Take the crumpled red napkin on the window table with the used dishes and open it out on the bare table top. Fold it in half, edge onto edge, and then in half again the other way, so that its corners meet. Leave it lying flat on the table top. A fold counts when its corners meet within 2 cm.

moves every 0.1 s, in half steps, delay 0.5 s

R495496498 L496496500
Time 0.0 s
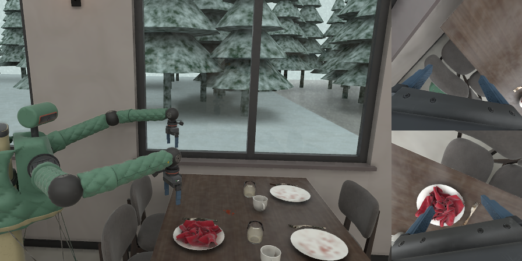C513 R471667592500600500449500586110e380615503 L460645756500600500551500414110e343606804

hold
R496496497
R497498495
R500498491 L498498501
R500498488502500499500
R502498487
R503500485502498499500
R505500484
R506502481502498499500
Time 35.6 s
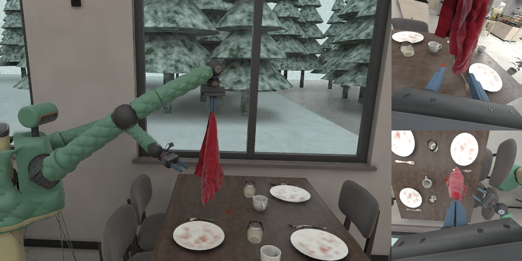C513 R521566639499600500403499476002e414563592 L484654660581537455451500413055e360606780

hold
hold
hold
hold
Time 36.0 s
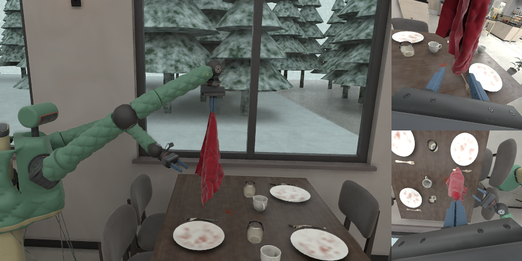C513 R521566639499600500403499476002e414563592 L484654660581537455451500413055e360606780

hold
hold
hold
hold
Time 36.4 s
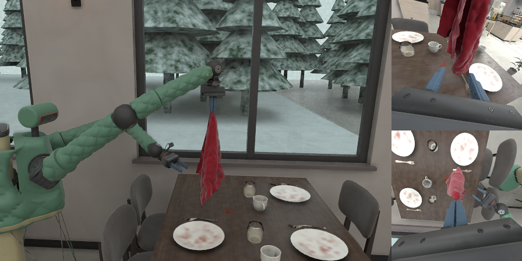C513 R521566639499600500403499476002e414563592 L484654660581537455451500413055e360606780

L512498493
L526498486
L535500481
R495496498 L537500480
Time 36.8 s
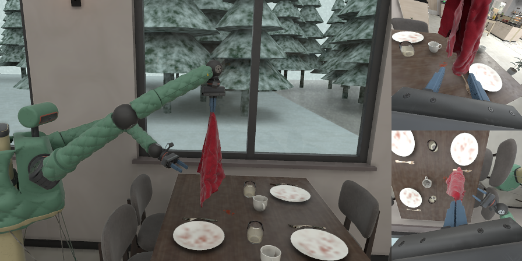C513 R521566639499600500403499476002e414563592 L484654660581537455451500413055e360606780

L538500481
R494496501 L538500481
L534500483
L526500486
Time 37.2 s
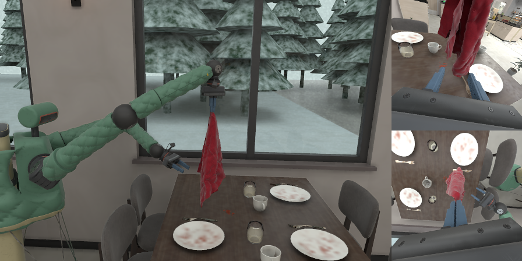C513 R521566639499600500403499476002e414563592 L489654658581537455452500413055e362606775

R494496501 L514496492
L501496497
hold
L496498502500500500460
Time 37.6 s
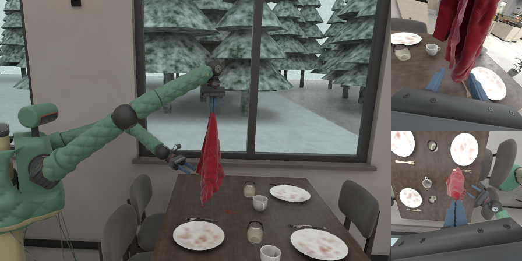C513 R521566639499600500403499475002e414563592 L498655654581537455451500413055e366607766

L496496502500500500460
L496496500502500499460
L496498500502500499464
L496498500500500500500
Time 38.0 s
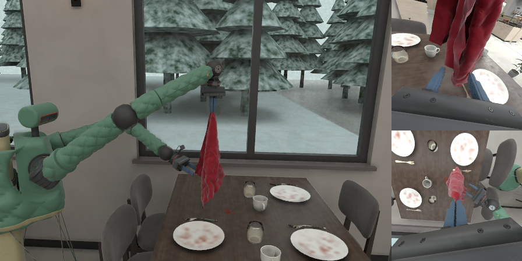C513 R521566639499600500403499476002e414563592 L501655652581537455451500413055e367607764

hold
hold
hold
hold
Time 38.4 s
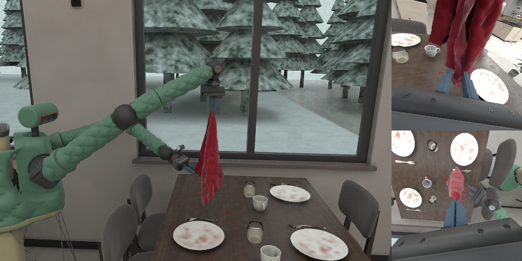C513 R521566639499600500403499476002e414563592 L501655652581537455451500413015e367606764

hold
hold
hold
hold
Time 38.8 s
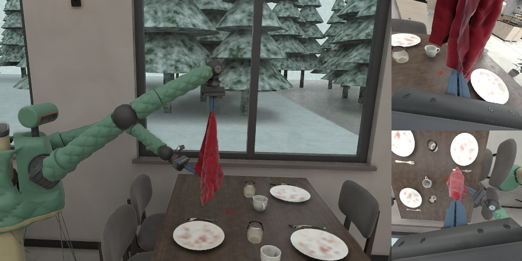C513 R521566639499600500403499476002e414563592 L501655652581537455451500413002e367607764

hold
hold
hold
hold
L495498498
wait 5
R496496500 L496494500
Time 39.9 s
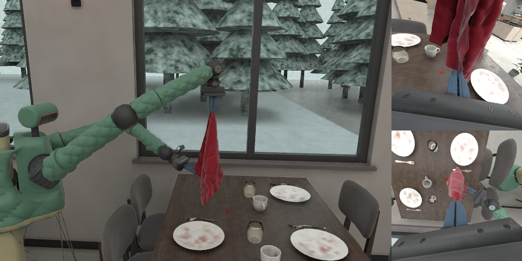C513 R521566639499600500403499476002e414563592 L500655652581537455451500413002e367607764

R504498498498492496500 L487484498500498504500e500472475
R514500497498484492500 L474472494500496509500e493444470
R525502495498476488500 L460454490502496512500e483414461
R530502493497470486500 L451444486501496515500e475398454
R533504493496466484500 L448438485501494518500e469394448
R536504494498466483500 L447440483501494518500e469406448
R537506493498466483500 L448442485502494517500
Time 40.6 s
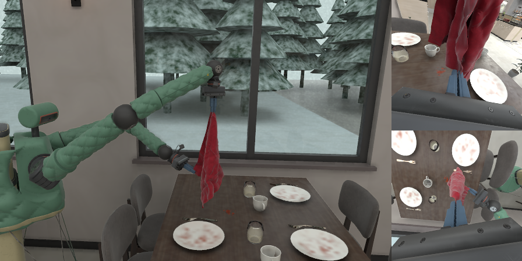C513 R523566639502600499405502470002e415563593 L498653652581540456453499412002e365601763

R537506493496466484500 L448440485503494519500
R537512493497466486500 L451440486502494520500
R536520494495464487500e521526518 L455442484500494521500
R535534492494464489500e521530513 L459444484500492525500
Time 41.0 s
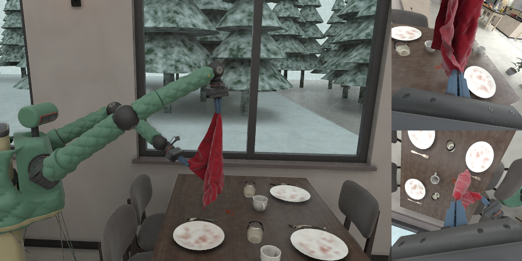C513 R531568637513599499415511448002e416565593 L489640648577549459457494410002e357578756

R531542490493464492500 L464446481502490529500
R531558485493464495500e535556506 L469446481503488530500
R529566486491464496500e539558504 L475450480501488531500
R529574486490464499500 L478450480502488533500
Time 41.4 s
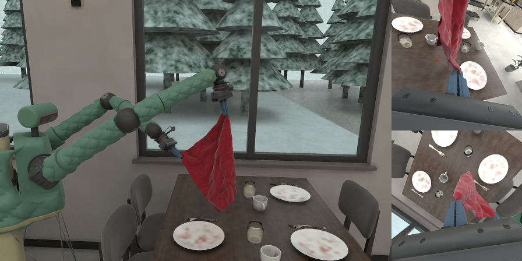C513 R540571636523597501434517427002e418568593 L479628645571560464462490408002e351566753

R529572491490462499500 L476450481502488533500
R526570490490464499500 L474452482501488531500e524512439
R524564489489466497500 L477454483503488530500e522512436
R518548490492474498500 L481462486502492524500e523516442
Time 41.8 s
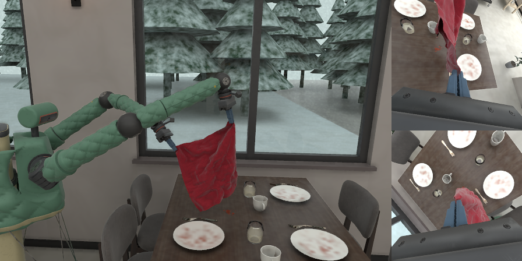C513 R548584633527596502456514411002e422575589 L473617641559575470472484405002e351565748

R511534491495482498500 L484472488501494518500
R504516498497490499500 L491484496
L496494500
hold
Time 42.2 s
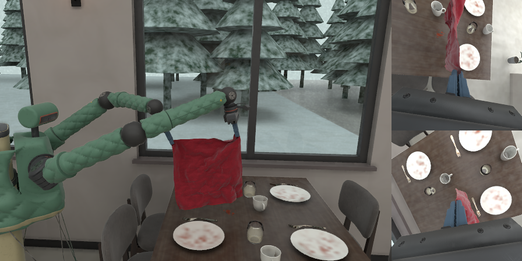C513 R555600630527596502482507402002e425583586 L468608637541588476485481403002e353564738

hold
hold
R495498498
hold
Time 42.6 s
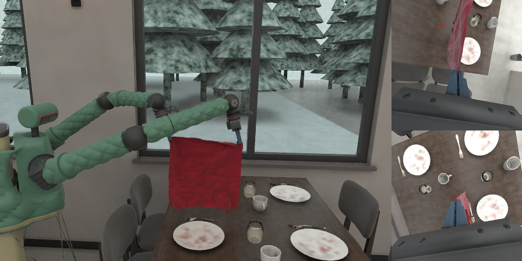C513 R557605629527596502491505401002e427586585 L467604635534591478489480403002e354564734

hold
R495494503
hold
hold
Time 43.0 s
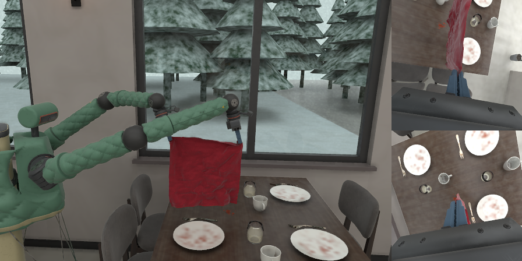C513 R557605629527596502490505401002e427586585 L467604635534591478489480403002e354564734

hold
hold
hold
hold
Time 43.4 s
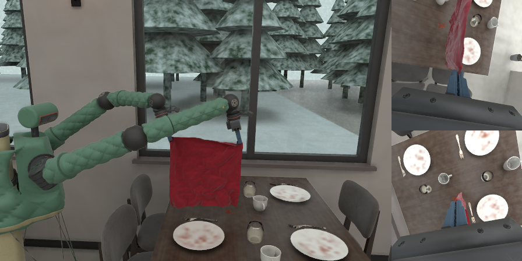C513 R557605629527596502490505401002e427586585 L467604635534591478489480403002e354564734

hold
hold
hold
hold
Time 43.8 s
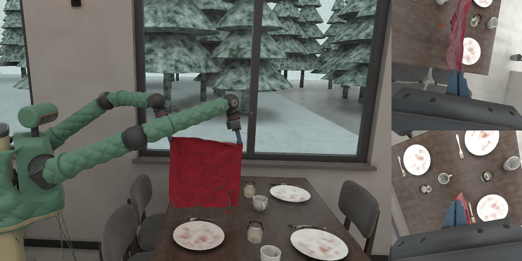C513 R557605629527596502490505401002e427586585 L467605635534591478489480403002e354564734

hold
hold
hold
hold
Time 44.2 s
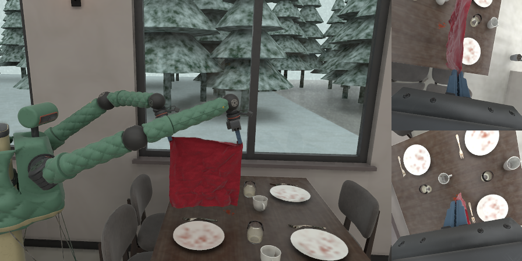C513 R557605629527596502490505401002e427586585 L467604635534591478489480403002e354564734

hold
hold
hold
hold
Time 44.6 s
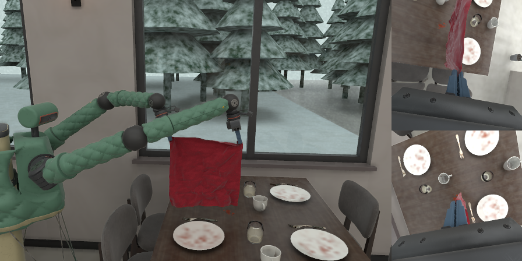C513 R557605629527596502490505401002e427586585 L467604635534591478489480403002e354564734

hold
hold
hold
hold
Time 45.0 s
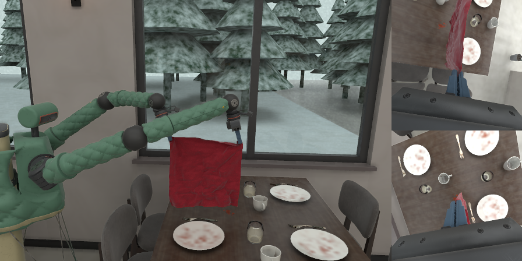C513 R557605629527596502490505401002e427586585 L467604635534591478489480403002e354564734

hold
R495498503498500501500 L495498503501500502500
R495514516499500503500 L497514515506500506500
R496532534501500506500 L499532535509500513500
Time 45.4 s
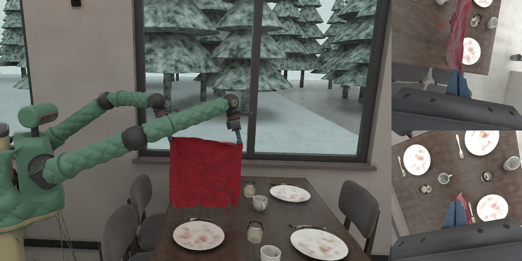C513 R557605629527596502490505401002e427586585 L467605635534591478489480403002e354564734

R500552555500500509500e527536570 L501552556515498519500
R501564572500500509500e529538578 L502564574517498523500
R499560585e527540574 L502562586514500522500
R499556590503500501500e523544572 L501554593513500520500
R497550595504498498500e524542576 L498552592511500519500
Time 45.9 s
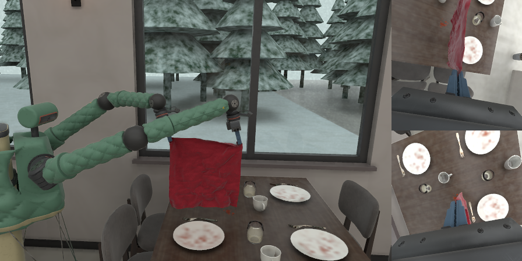C513 R557608633525597502490505401002e428587588 L467608639530594481490483402002e355566734

R497550591504498495500e523538572 L499552590510500518500
R499556590504500495500 L502556590508500514500
R501558584504500495500 L503560585509500511500e519546522
R500566582503500494500 L502566583507500508500e521546525
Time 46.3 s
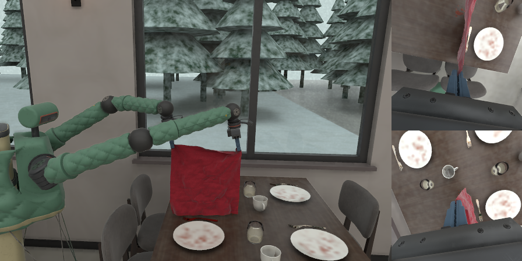C513 R559623650521598503490505401002e432592598 L468622656514599492492493401002e359572739

R499570581505500493500 L501570581504498507500e518550533
R500572575505500493500 L501574577e516554537
R500574571507498492500 L501576572e514554538
R497576570506498490500 L502578570e515554535
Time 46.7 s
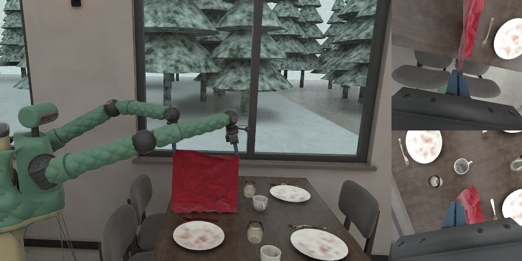C513 R560636669523597505491508401002e434597606 L470635675503600498492498400002e361579747

R498576567506500490500 L502578570
R498578572507500492500 L500580571
R502580570507500492500e512564567 L501578572e512562534
R500578571506498490500e509562570 L501580572e512558530
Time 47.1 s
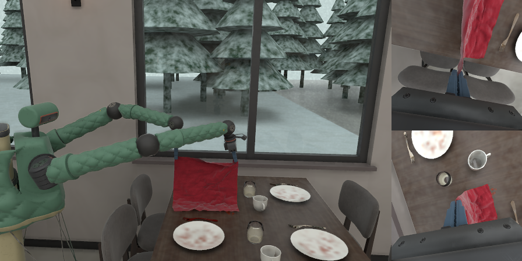C513 R561653687529595509492512401002e437604612 L471652692500600499493499400002e361586758

R497576570506498490500e507566571 L502578570e513560527
R497576570506500490500e507572574 L501578572e512564525
R500572571508500489500e504572578 L503574571
R500562566508500489500 L500564566
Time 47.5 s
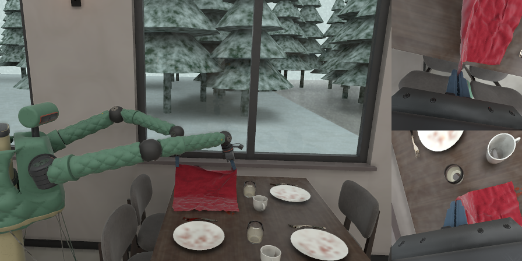C513 R562671702534593513492517402002e439612619 L472670708500600499493499400002e361594769

R498548558507500487500 L501550559
R497538552508500486500 L499540553
R497534552510498485500 L500536555
R499530553510498485500 L500536555e508546510
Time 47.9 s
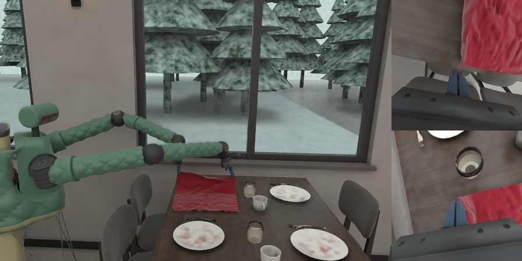C513 R562688717541590518494522403002e440621628 L473688723500600499493499400002e360603777

R499532556510498485500 L501536556e510546506
R498532558510500485500 L501532556e508546507
R499526553510500485500 L500532555e507548508
R495522549510498485500 L500526550e509546504
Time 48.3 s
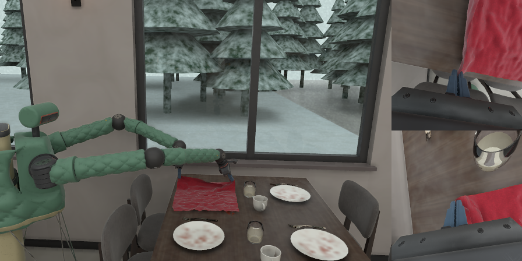C513 R563698728548585522496527404002e440626633 L474697734500600499493499400002e359608782

R495518537508498489500 L499520539e511540499
R495506521505500493500 L498510522
hold
hold
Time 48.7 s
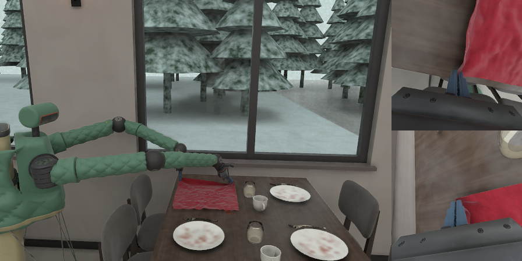C513 R564706741557577529501535406002e439633642 L475706747500600499493499400002e358615787

L497496499
hold
hold
hold
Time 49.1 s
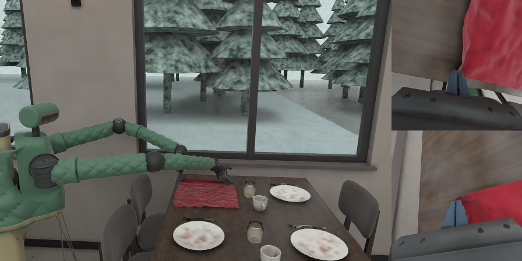C513 R564709746561572532503538408002e439635645 L475709753500600499493499400002e357617789

R495494498 L497496499
hold
hold
hold
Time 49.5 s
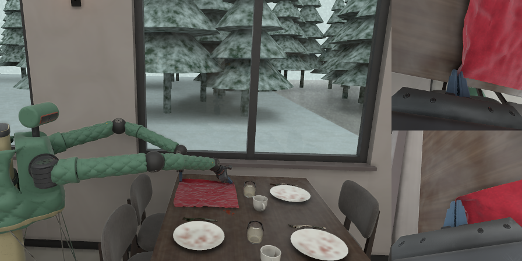C513 R564709747561572532503538408002e439635645 L475709753500600499493499400002e357617789

R495492503500500500520 L497496504500500500526
R495492507 L498496508
R495490512 L498496513
R494492515500500500507 L499496519
R494490522 L499496523
R495492528 L499496528
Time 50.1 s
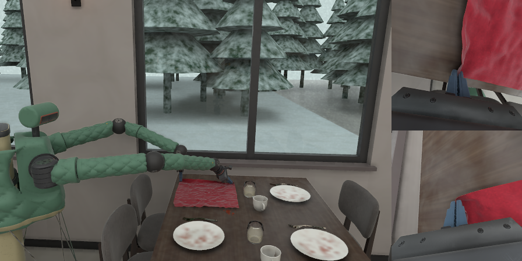C513 R564709747561572532503538408003e439635645 L475709753500600500493500400002e357617789

R494486531499500498500 L498492529
R494480526 L498484529
R494468522 L498468522
R494456510e482520551 L498456513e508498486
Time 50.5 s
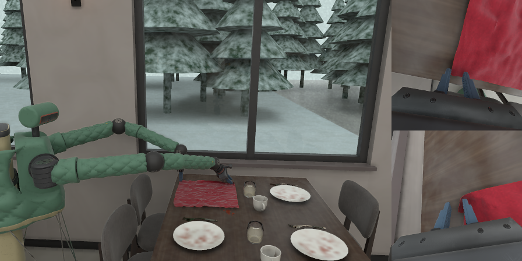C513 R564708750561573532503539408028e438637649 L475709756500600499493499400028e357618790

R492442493 L497442495
R491432480 L496434480
R492446468 L495446471
R494464469 L494466469
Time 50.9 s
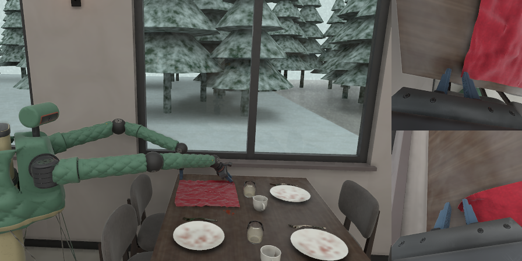C513 R565705756561573532503538408028e436639656 L476706762500600499493499400028e355618792

R495484482 L497486481
L498494496
hold
R493492499
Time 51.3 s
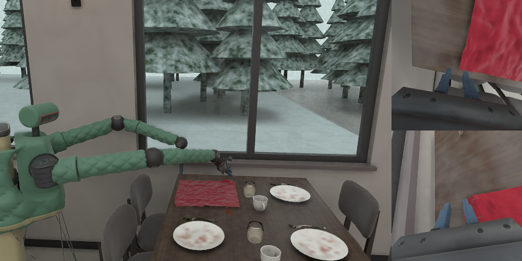C513 R564694752561572532503538408028e437630650 L475694759500600500493500400028e354611791

hold
R495492498
hold
R493494488497500504500 L498496488
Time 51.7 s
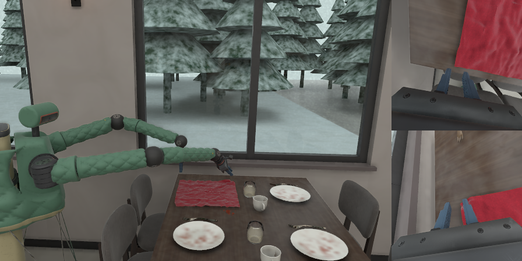C513 R565693751561573532503538408028e438629648 L475693757500600499493499400028e354610791

R491490464493500508500 L496492463e523512471
R490484432490500515500 L496484434e528504460
R489478406485498522500 L495478407e530502451
R488478395482498526500e505510484 L493480392e534506445
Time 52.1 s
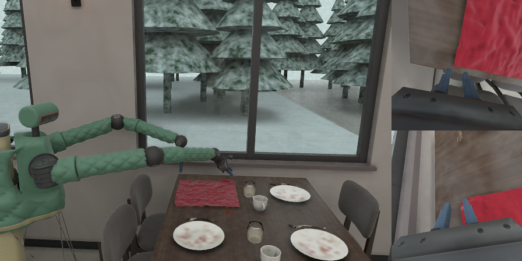C513 R565693750561572532503538408028e438628647 L475693756500600500493500400028e354610791

R487482393482498526500e503512489 L493482392502500499500e539508442
R487486393483498528500e505518488 L494486394e536508437
R488490395487498526500e506526490 L493492392503500501500e539508430
R491496396488498525500e505528488 L495498391504500500500e542514422
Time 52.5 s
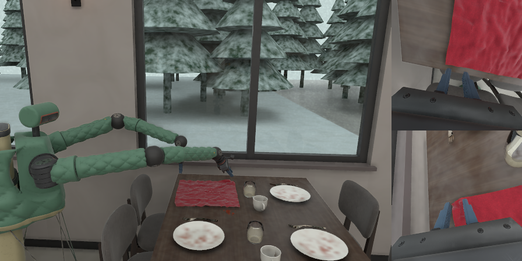C513 R564691737553581526500531405028e439625638 L475691743500600500493500400028e357606785

R493502392492498523500e506532485 L494502389506500499500e541516421
R492508395495496521500e507538484 L493508392509498500500e540518414
R492512399499496519500e506542485 L495512395509498500500e539520410
R493518401502496520500e506544485 L494518394511498499500e538528404
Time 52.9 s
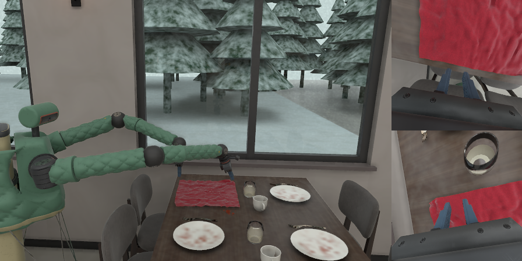C513 R561689714535592517497520402028e440622627 L474689720500600501493501400028e362603773

R496522402503496519500 L495524395511498499500e536532400
R495522404505496518500 L494526398511498499500e537550406
R494524405505496518500 L494526398513498499500e537570409
R494520419503498514500 L494522414511498499500e534578424
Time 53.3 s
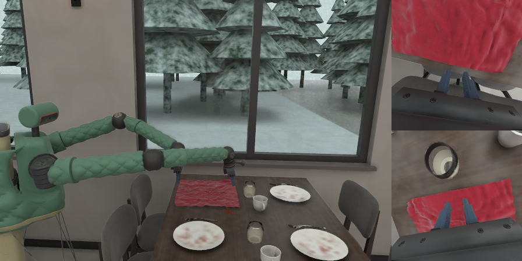C513 R560691691520597515496516401028e441624615 L473691696500600508494508400028e368602757

R494514439501498511500 L494516435508500498500e525568441
R495504462501498506500 L496506463504500500500
L497500486
hold
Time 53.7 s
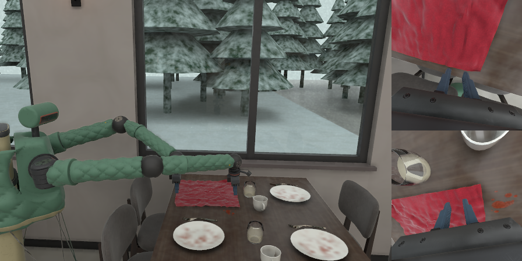C513 R560697670506598519497520402028e442629605 L472697673500599517496517402028e374607739

R494496501 L496496502
hold
L497498499
R498504501 L500506500
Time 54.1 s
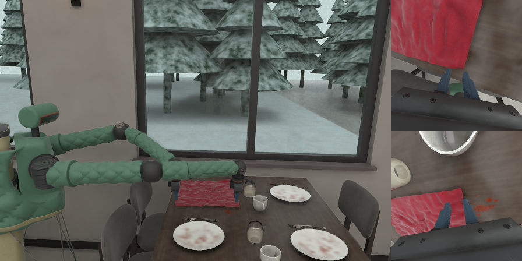C513 R560700661500598521497521402028e442632602 L472699663500598521496521402028e376614732

R500518500 L502522499
R502528499499502498500 L502534499
R502530499 L502536499501498497500e514566488
R499524498 L502528499e512562489
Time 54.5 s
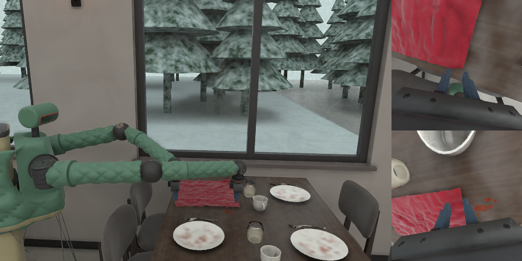C513 R560700661500598521497521402028e442632602 L472700663500598521496521402028e376614732

R496520500 L498524501500500500500e509548484
R495516498 L496518500e506538483
R495512498 L496516500
R495508498 L498510501
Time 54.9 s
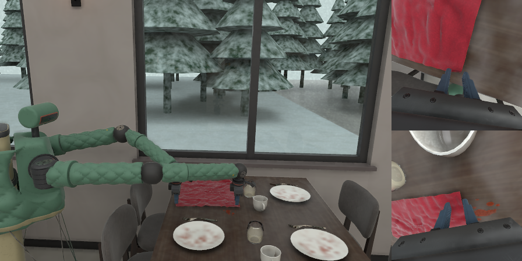C513 R561706661501598521496521402028e442636604 L473706663501598521497521402028e378620731

hold
hold
R496506500500500500490 L498506501500500500491
R496506500500500500483 L498508501502500499484
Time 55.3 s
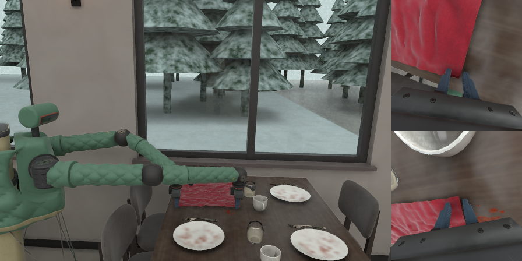C513 R562711661501598520496520402028e442638605 L473711663501598521497521402028e378624732

L498508501502500499500
R495506503
L499506507
R495504503500500500489 L499506507502500499494
